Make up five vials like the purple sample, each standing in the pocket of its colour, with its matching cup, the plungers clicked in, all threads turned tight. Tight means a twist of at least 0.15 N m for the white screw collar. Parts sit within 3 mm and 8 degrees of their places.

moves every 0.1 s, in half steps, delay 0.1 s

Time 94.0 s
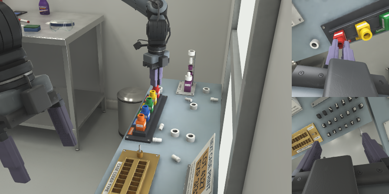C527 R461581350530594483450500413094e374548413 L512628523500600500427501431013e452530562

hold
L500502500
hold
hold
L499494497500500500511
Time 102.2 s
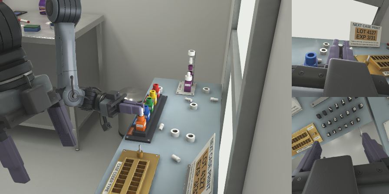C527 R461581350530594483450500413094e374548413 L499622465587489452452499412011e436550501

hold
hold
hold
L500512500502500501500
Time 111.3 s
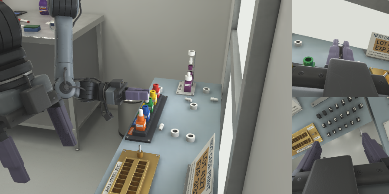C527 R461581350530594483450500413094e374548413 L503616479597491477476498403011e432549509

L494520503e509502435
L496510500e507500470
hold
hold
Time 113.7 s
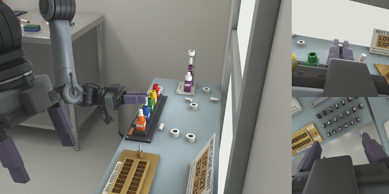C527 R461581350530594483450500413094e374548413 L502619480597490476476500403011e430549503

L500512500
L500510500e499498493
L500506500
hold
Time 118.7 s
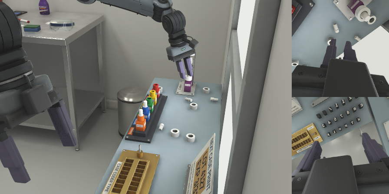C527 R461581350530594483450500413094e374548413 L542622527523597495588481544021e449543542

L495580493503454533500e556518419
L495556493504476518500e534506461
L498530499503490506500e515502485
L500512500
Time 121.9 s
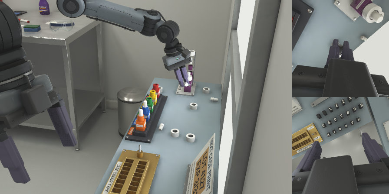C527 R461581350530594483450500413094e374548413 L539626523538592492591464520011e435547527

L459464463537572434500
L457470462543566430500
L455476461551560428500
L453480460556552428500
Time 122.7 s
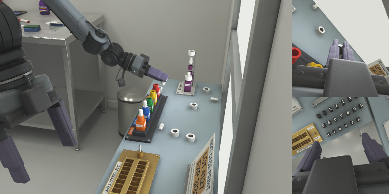C527 R461581350530594483450500413094e374548413 L520614506593530478499444417011e407533534

L443510450561508435500
L452518454548502446500
L471520469527500469500
L490520488510500489500
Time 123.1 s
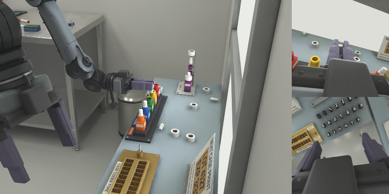C527 R461581350530594483450500413094e374548413 L507616495597494477476494403011e414541521

L499514502504500497500
hold
hold
hold
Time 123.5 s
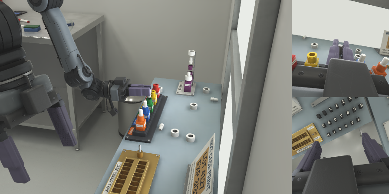C527 R461581350530594483450500413094e374548413 L506619494597490476476500403011e417544517

L501504503
L501510503
L500512500
L500512500
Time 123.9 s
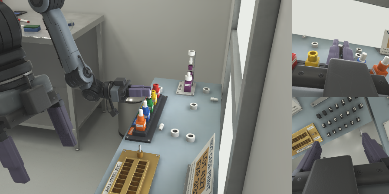C527 R461581350530594483450500413094e374548413 L506621494597490476476500403011e419544516

hold
L500502500
hold
L500500500
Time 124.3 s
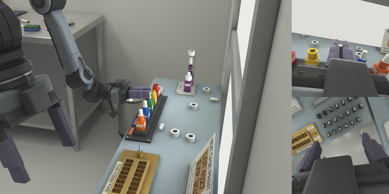C527 R461581350530594483450500413094e374548413 L506622494597490476476500403011e420545515

L500502500499500502500
L500510500
L499518502501500503500
L499520502502500505500
L495526502
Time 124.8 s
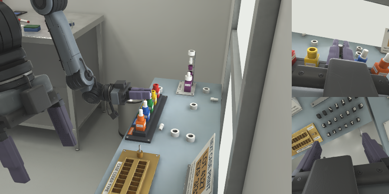C527 R461581350530594483450500413094e374548413 L506623494597490476476500403011e421545515

L496526503503500508500
L496522503
L496514503501498507500
L497504501500498504500
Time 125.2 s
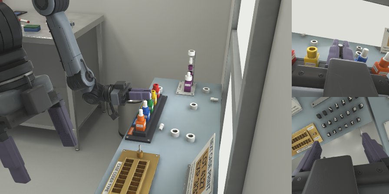C527 R461581350530594483450500413094e374548413 L506623494596489476475500403011e422546514

L499494502
L499488502501500503500
hold
hold
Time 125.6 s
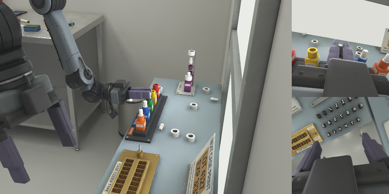C527 R461581350530594483450500413094e374549413 L506622494597491476476500403011e419545516

hold
hold
L500506500
L501510498500500500510
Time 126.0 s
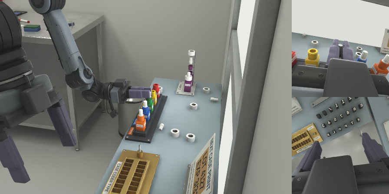C527 R461581350530594483450500413094e374548413 L506622494597491476476500403011e419545516

L501508498
hold
hold
L500496500
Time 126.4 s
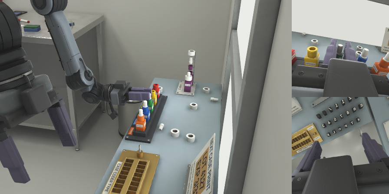C527 R461581350530594483450500413094e374548413 L506623494597491476476500403021e421545515

L500484500
L501472503
L510462507500500504500
L524456510502500510500
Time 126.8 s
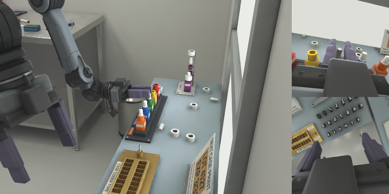C527 R461581350530594483450500413094e374548413 L506620494597491476476500403021e418544517

L549460523505500521500
L573468533507500531500
L586478538507500538500e513474583
L591488538509500543500
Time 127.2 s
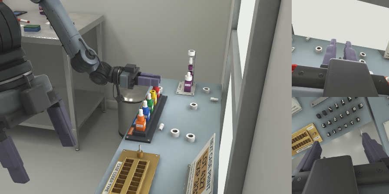C527 R461581350530594483450500413094e374548413 L516611499597506477477499403021e412537531

L590494540509500548500
L590500540510498550500
L589506542512498551500
L590508540512498554500
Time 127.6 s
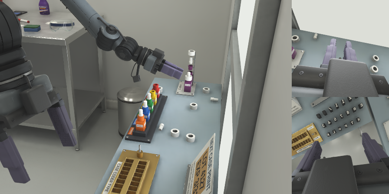C527 R461581350530594483450500413094e374548413 L537610508589541479478497403021e421534547

L589514542512498554500
L587520541513498552500
L584530542512496551500
L581538540511496548500
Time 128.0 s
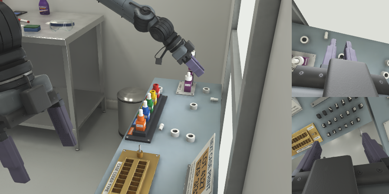C527 R461581350530594483450500413094e374548413 L559613518563577486480498402021e452535555

L565550532511498544500
L545562521509498539500
L522578509509498534500
L506584501508498529500
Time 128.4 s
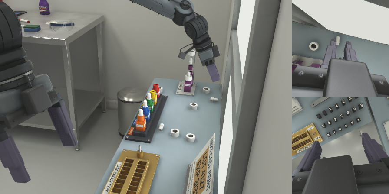C527 R461581350530594483450500413094e374548413 L571623524539592493483499401021e473536548

L498568499504500518500
L497542501503500508500
L496520503
hold
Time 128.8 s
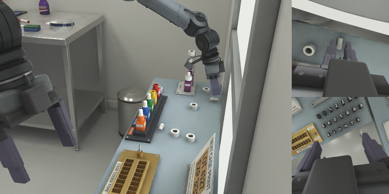C527 R461581350530594483450500413094e374548413 L572638524525597496484500401021e486536537

L500502500
hold
hold
L500506500
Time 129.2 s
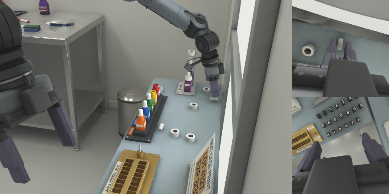C527 R461581350530594483450500413094e374548413 L572639524525597496484500401021e487536537

L501516498
L501524498
L500526500
L500520500
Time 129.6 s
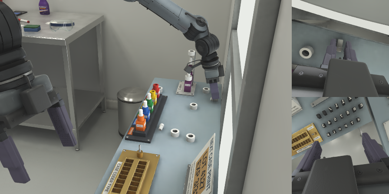C527 R461581350530594483450500413094e374548413 L572643524525597496484500401021e489536534

L500514500
hold
hold
L500500500499502502488
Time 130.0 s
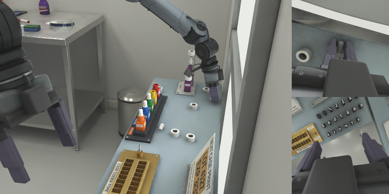C527 R461581350530594483450500413094e374548413 L572645524525597496484500401021e490536532

hold
L500500500500500500500
hold
hold
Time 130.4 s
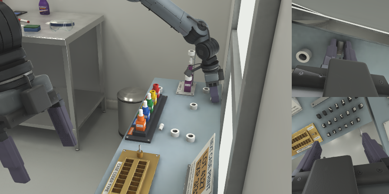C527 R461581350530594483450500413094e374548413 L572645524524597496483500401015e491536532

hold
hold
L498500499500500500504
hold
L500500500
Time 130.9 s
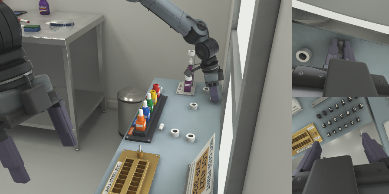C527 R461581350530594483450500413094e374548413 L572645524524597496483500401014e491536532

hold
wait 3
L499492502
L496482500
L484476501
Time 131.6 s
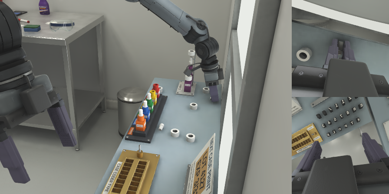C527 R461581350530594483450500413094e374548413 L572644524524597496483500401014e490536533

L469476499
L448488500
L439504500
L452520497
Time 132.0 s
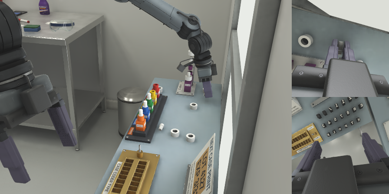C527 R461581350530594483450500413094e374548413 L561640524524597496483500401014e477538542

L474526498
L491520500
L497512501
L500506500
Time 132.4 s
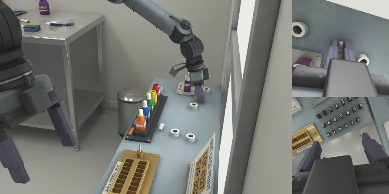C527 R461581350530594483450500413094e374548413 L558645524524597496483500401014e475539541

hold
hold
L500500500500500500510
L500500500500500500506
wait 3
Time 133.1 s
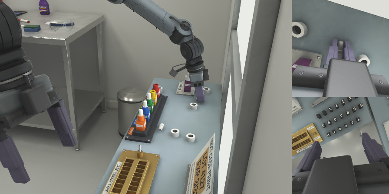C527 R461581350530594483450500413094e374548413 L558645524524597496483500401017e476539541

hold
L500498500
L500488500
L500478500501500503503
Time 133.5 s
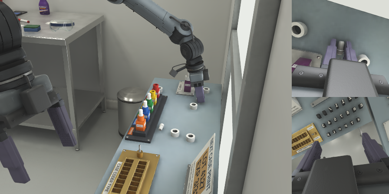C527 R461581350530594483450500413094e374548413 L558645524524597496483500401020e475539541

L503474499501500512500
L507472499503500520500
L512478499505500530500
L510488498507500533500
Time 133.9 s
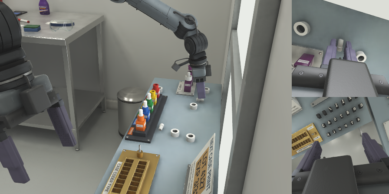C527 R461581350530594483450500413094e374548413 L559639524517599497483500401023e478538541

L508498497504500522500
L501510498
L495512502501500503500
hold
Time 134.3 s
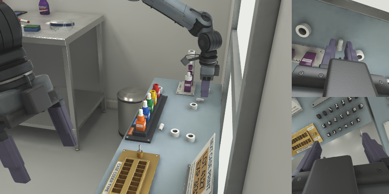C527 R461581350530594483450500413094e374548413 L560639523500600500483500401023e491535533

hold
hold
L498508499500502500500
L499516497500504500500
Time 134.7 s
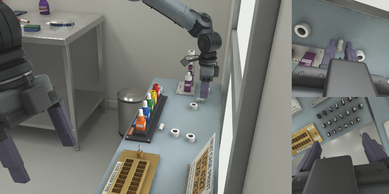C527 R461581350530594483450500413094e374548413 L560639523500600500483500401023e491535533

L499522497
L499524497
L500520500
L500514500
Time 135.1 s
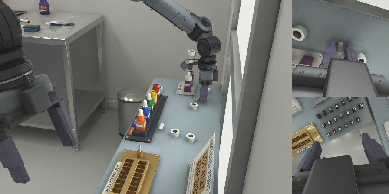C527 R461581350530594483450500413094e374548413 L560645523500600500482500402023e494535530

hold
hold
L500500500500500500476
hold
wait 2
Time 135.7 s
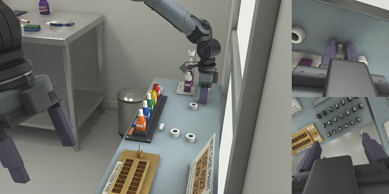C527 R461581350530594483450500413094e374548413 L560646523500600500482500402023e494535529

hold
hold
hold
hold
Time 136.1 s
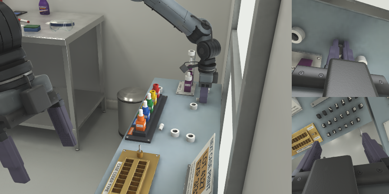C527 R461581350530594483450500413094e374548413 L560646523500600500482500402011e494535529

L500486500499500497500
L500468500497500492500
L496454503496500482500
L494442499492500471500
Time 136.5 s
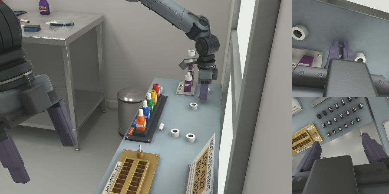C527 R461581350530594483450500413094e374548413 L560641523505600499482500402011e490536533

L486438497492502464500
L476438494489502456500
L464440488486502450500
L452446484486502445500
